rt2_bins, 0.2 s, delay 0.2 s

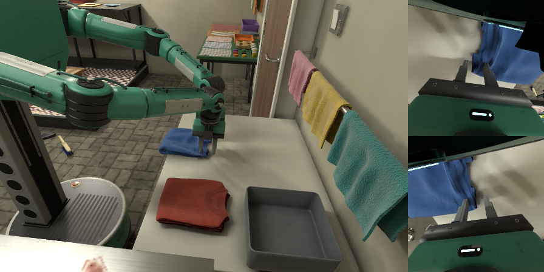R 727 -50 26, -3 0 -100, 100 0 -3, 36. L 725 56 29, -1 0 -100, -100 0 1, 36. Base. Camera 777 -779 571, -7 83 -55, 99 10 3

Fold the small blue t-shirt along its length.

0 134 128 131 128 121 128 171 134 128 131 128 121 128 171 128 128 128
